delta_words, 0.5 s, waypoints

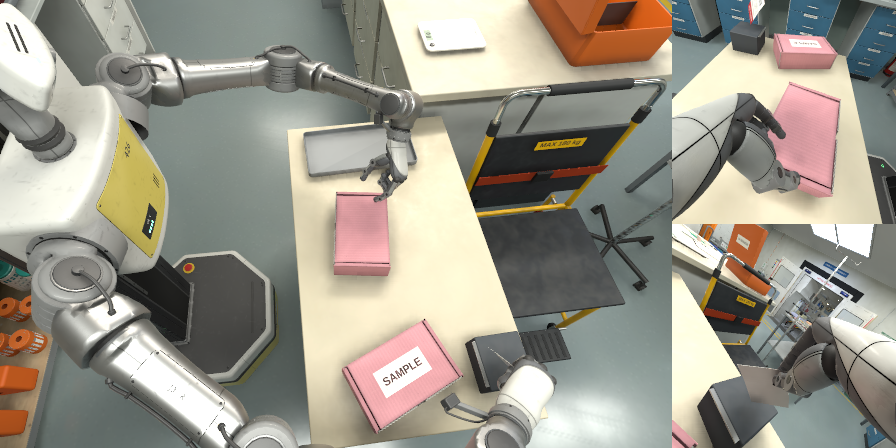R 354 766 97, 32 90 31, 65 -44 62, 0, tips 18 45 134, 18 58 135, 7 47 74, -11 45 66. L 99 844 581, -62 76 -17, -53 -25 81, 35, tips 13 -16 134, 16 -86 135, 6 -47 80, -11 -44 71. Base. Camera 1728, 0 88 48, 100 0 0

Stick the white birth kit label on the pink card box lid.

R left 1 up 1 away 2 open 1t500503499i501496499m500500500r500500500 L right 0 open 1t500500500i500500500m500500499r500500500 B500500500
